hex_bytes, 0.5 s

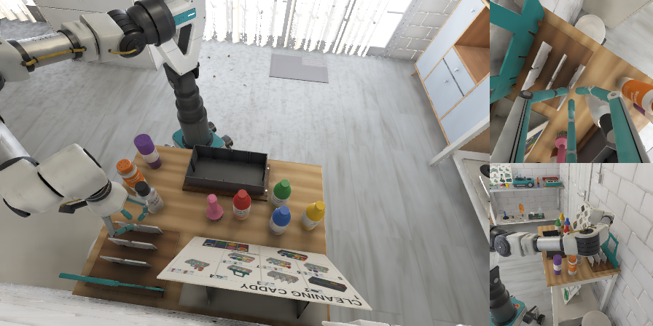R -303 674 223, 0 100 0, 13 0 99, 20, tips 0 -16 200, 14 8 199, -14 8 199. Base. Camera 782, 3 84 54, 100 -3 0

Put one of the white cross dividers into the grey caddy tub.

8027F896C825809800E7A8008268007E27F27FF81E7F27FF800800800
